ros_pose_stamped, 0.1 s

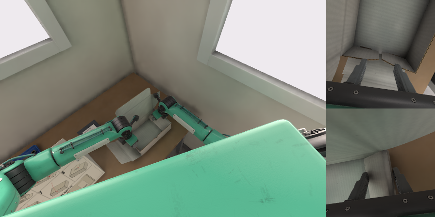R 575 -134 850, 28 24 -93, 44 -89 -10, 51. L 443 59 882, 1 -1 -100, -86 -51 0, 57. Base. Camera 120 -23 1655, 52 -18 -84, -32 -95 0
right_pose: {position: {x: 0.5748, y: -0.1336, z: 0.8501}, orientation: {x: -0.959, y: -0.213, z: -0.164, w: 0.089}}
right_gripper: {position: 0.0511}
left_pose: {position: {x: 0.4427, y: 0.0585, z: 0.8823}, orientation: {x: 0.870, y: -0.493, z: 0.005, w: 0.001}}
left_gripper: {position: 0.0567}
base: {forward: 0.0000, left: 0.0000, turn_left: 0.000}

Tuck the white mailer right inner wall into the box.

right_pose: {position: {x: 0.5764, y: -0.1385, z: 0.8336}, orientation: {x: -0.945, y: -0.217, z: -0.236, w: 0.059}}
right_gripper: {position: 0.0421}
left_pose: {position: {x: 0.4406, y: 0.0597, z: 0.8743}, orientation: {x: 0.869, y: -0.495, z: 0.002, w: -0.005}}
base: {forward: 0.0001, left: -0.0001, turn_left: 0.000}
